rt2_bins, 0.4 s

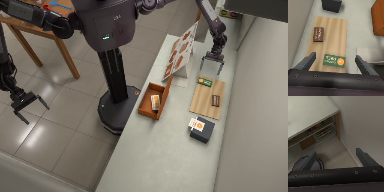R 301 -518 1066, 57 22 -79, 31 -95 -5, 110. L 371 560 940, 44 -43 -79, -69 -73 1, 110. Base. Camera 949 -187 1996, -47 21 -86, 42 91 -1

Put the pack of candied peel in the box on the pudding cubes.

0 128 128 128 128 128 128 0 111 144 87 128 126 115 0 128 128 128
